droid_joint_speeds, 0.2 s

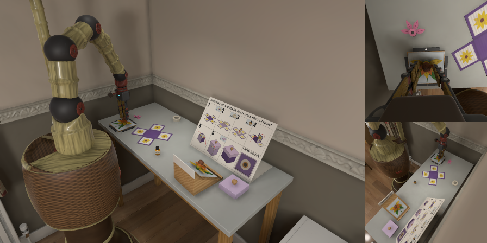R joints -64 10 56 77 0 38 38, 267 492 63, -1 -1 -100, 43 -90 1, 40. Torso joints 244. Base. Camera 233 -1002 813, 24 84 -48, 96 -27 1

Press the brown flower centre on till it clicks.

[0.00, 0.00, 0.00, 0.00, 0.00, 0.00, 0.00, 0.87, 0.000, 0.000, 0.000, 0.00]
